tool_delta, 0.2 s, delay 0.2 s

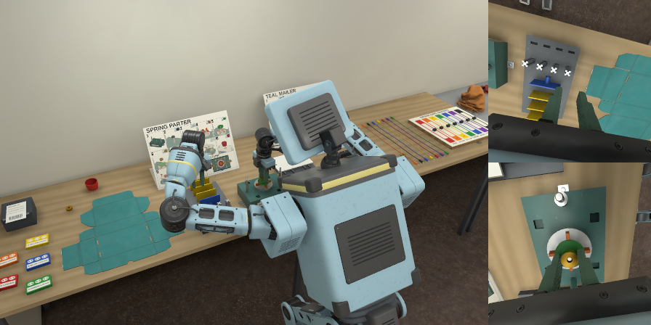R 74 1088 1403, 0 100 0, 51 0 -86, 26. L -198 992 1242, 0 100 -1, -91 -1 -41, 25. Base. Camera 2002, -1 58 81, 100 1 0

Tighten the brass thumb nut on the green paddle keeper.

R499500500500500441515 L500500500
